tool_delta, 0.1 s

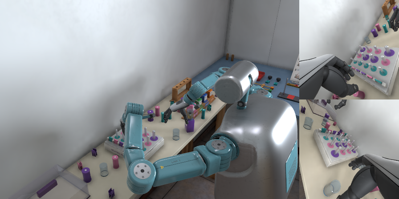R 126 866 1238, 0 100 -1, -98 0 18, 96, tips 16 -11 123, 24 106 124, 6 107 125. L -118 787 1021, 0 100 0, 50 0 -87, 22, tips 16 -28 125, 24 -65 126, 6 -65 125. Base. Camera 1784, -1 50 86, 100 2 0

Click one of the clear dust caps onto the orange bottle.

R499500511500500500483t499515501i500485501m500488500 L500500500500500500499t500500500i500500500m500500500 B500500500
